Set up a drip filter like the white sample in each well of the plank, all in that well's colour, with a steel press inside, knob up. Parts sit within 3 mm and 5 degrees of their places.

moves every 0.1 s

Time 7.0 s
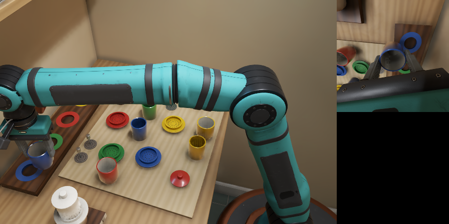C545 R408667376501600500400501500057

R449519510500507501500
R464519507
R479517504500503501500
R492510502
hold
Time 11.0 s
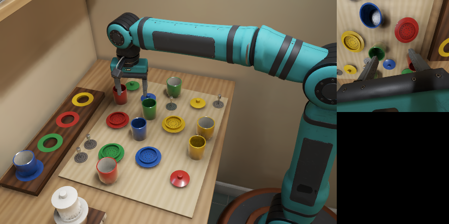C545 R470666443500600500400500506076

R555500544
R554500544
R555501545
R554502544
R550506541
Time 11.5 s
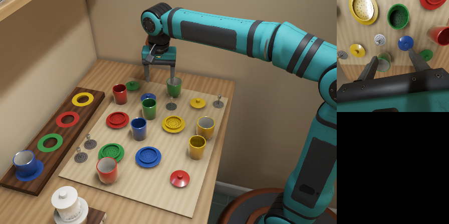C545 R492667462500600499400500506076

R544509536
R532513526
R520514516
R510510507
R504505502
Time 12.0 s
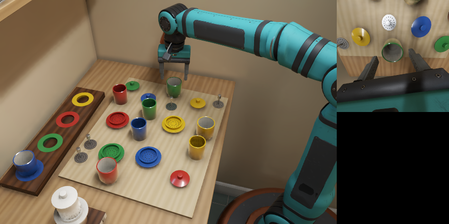C545 R503672471500600500400500506076

hold
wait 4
R500499498
hold
hold
hold
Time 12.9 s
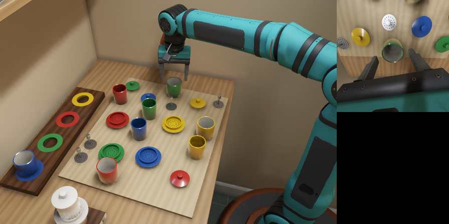C545 R503673471500600500400500506076

hold
R500505499
R501512499
R501519499
R501521499
R501517499
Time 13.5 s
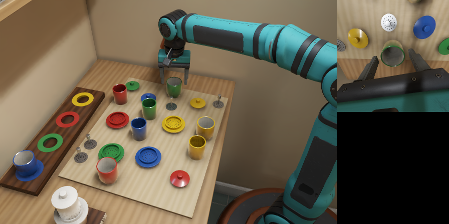C545 R503678471500600500400500506076

R500512500
hold
hold
hold
R501499499500500500475
